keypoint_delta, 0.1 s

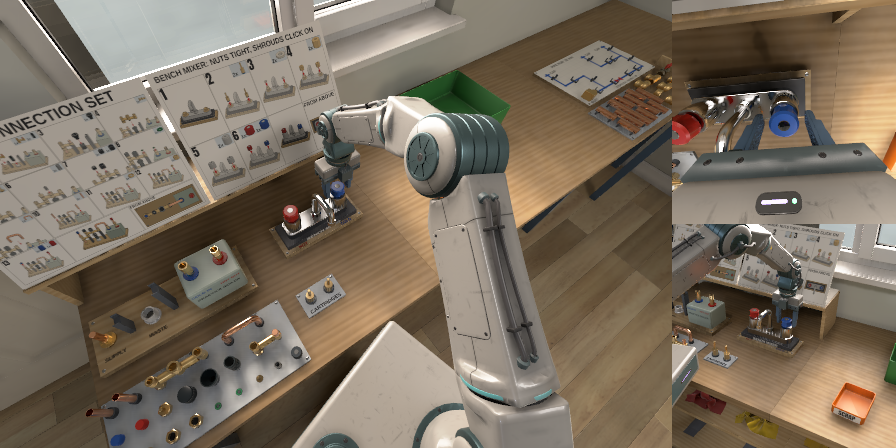R 4 677 543, -1 100 1, 84 0 55, 58. Base. Head 41 58. Camera 796, 0 85 53, 100 0 0

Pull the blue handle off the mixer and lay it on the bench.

R500500500533501522466500479 B500500500 E500500
